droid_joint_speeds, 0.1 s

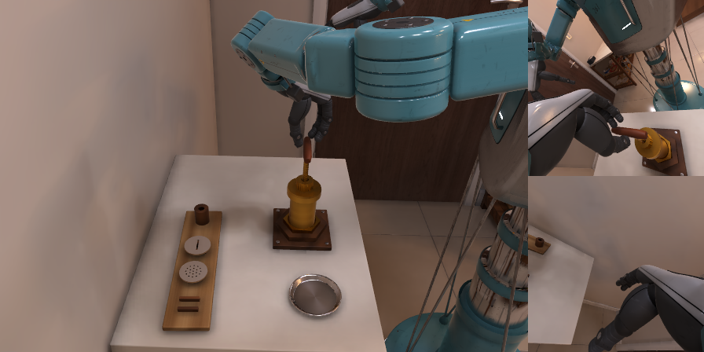R joints 76 27 -75 115 41 -97 79, 468 -67 290, 0 0 -100, 100 0 0, 96, tips 15 -13 123, 21 106 124, 4 106 125. L joints 88 46 -97 84 125 -72 -86, 446 202 234, 1 0 -100, 42 91 1, 26, tips 15 -26 124, 24 -67 125, 6 -67 125. Torso joints 409. Base. Camera 208 888 657, 35 -74 -58, -90 -44 1

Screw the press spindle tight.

[0.02, 0.00, 0.01, 0.00, 0.02, -0.02, 0.00, 0.00, 0.000, 0.000, 0.000, 0.000, 0.000, 0.000, 0.000, 0.000, 0.000, 0.36, 0.56, -0.51, 0.97, -0.71, 1.42, 2.16, 0.71, 0.000, 0.000, 0.000, 0.000, 0.000, 0.000, 0.000, 0.000, 0.000, -0.008, 0.000, 0.000, 0.00]
